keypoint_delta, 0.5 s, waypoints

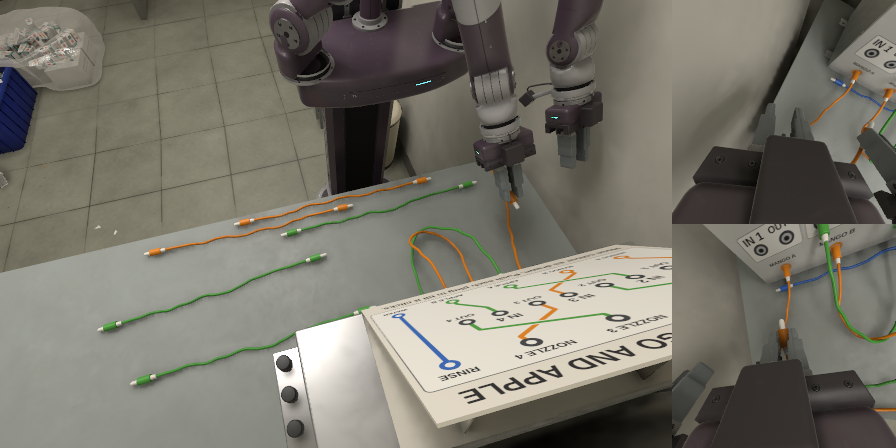R 336 608 411, 33 80 -50, -94 24 -24, 14. L 474 587 479, 30 82 -49, -85 0 -52, 25. Base. Camera 1625, -3 87 49, 100 4 0

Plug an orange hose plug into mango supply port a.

R551526412489501496516495503 L503499501500501501499501502 B500500500
